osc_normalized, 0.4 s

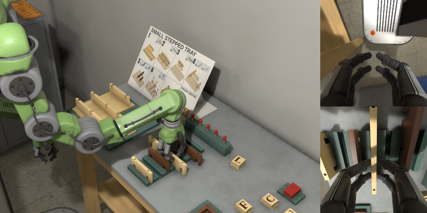R 546 -230 855, 0 0 -100, 96 26 0, 6, tips 18 -10 146, 18 12 146, -18 11 147, -18 -11 146. L 135 194 631, 0 0 -100, -100 0 0, 9, tips 18 13 147, 18 -12 146, -18 -12 147, -18 13 146. Base. Camera 27 -1282 1980, 33 72 -61, 91 -41 0

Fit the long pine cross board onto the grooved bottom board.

[-0.015, 0.055, 0.380, -0.004, 0.006, 0.049, 1.00, 0.000, 0.000, 0.000, 0.000, 0.000, 0.000, 0.000, 0.000, 0.000, 0.000, 0.000, 0.000, 0.000, 0.000, 0.000, 0.000, 0.000, 0.000, 0.85, 0.000, 0.000, 0.000, 0.000, 0.000, 0.000, 0.000, 0.000, 0.000, 0.000, 0.000, 0.000, 0.000, 0.000, 0.000]
